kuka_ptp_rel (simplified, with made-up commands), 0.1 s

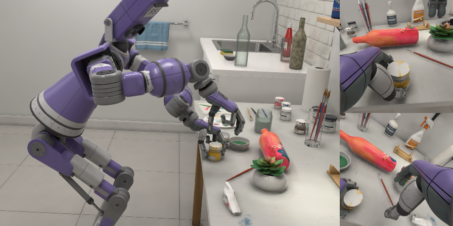R joints 150 82 -106 113 72 -67 42, 529 -374 150, 1 0 -100, 99 -12 1, 69, tips 15 5 124, 23 89 125, 6 89 126, -10 40 66. L joints 102 -17 -88 77 16 -82 117, 513 -288 21, 20 -44 -87, -96 -25 -10, 41, tips 16 -20 124, 24 -77 125, 5 -74 125, -11 -44 55. Torso joints 272. Camera 353 -1591 612, -1 95 -32, 100 2 4

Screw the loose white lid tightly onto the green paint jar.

R: PTP_REL {A1 -0.02, A2 0.02, A3 -0.01, A4 -0.06, A5 0.03, A6 0.05, A7 -0.06}
L: PTP_REL {A1 -0.10, A2 -0.18, A3 -0.25, A4 -0.25, A5 -0.32, A6 -0.04, A7 0.09}
L: GRIP(26.0)
